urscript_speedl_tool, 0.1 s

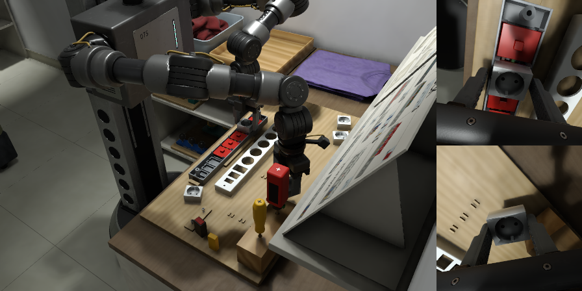R 143 804 790, 1 100 -1, 36 -1 -93, 49. L 41 835 1120, 0 100 0, 81 0 -59, 62. Base. Camera 1659, -4 64 77, 100 7 0

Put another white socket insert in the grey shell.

speedl(in_tool([-0.068, -0.112, -0.004, -0.02, -0.01, 1.22]), a=5) # right
rq_move(163) # right
speedl(in_tool([-0.005, 0.005, -0.009, 0.00, 0.00, 0.00]), a=5) # left
rq_move(111) # left
set_base([0.000, 0.000, 0.00])
